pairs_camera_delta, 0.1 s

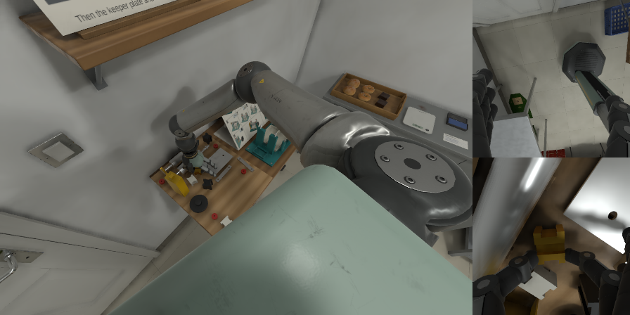R -189 65 830, -1 55 83, 100 2 -1, 26, tips 0 -23 144, 23 85 142, 0 21 146, -23 87 141. L -521 229 71, 1 55 84, 81 -50 31, 126, tips 0 76 145, 23 -74 147, 0 -74 147, -23 -74 147. Base. Head -36 56. Camera 764, 0 -55 -83

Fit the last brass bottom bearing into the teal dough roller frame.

R: position x=+6 y=-11 z=-13 grip=-15 thumb thumb_x=+0 thumb_y=+23 thumb_z=-10 index index_x=+0 index_y=-5 index_z=+2 middle middle_x=+0 middle_y=-34 middle_z=-17 ring ring_x=+0 ring_y=-3 ring_z=+2 | L: position x=+0 y=+0 z=+0 rotation rx=+0.0 ry=-0.1 rz=+0.0 | base forward=+0 left=+0 turn_left=+0.0 | head pan=+0.2 tilt=+0.0
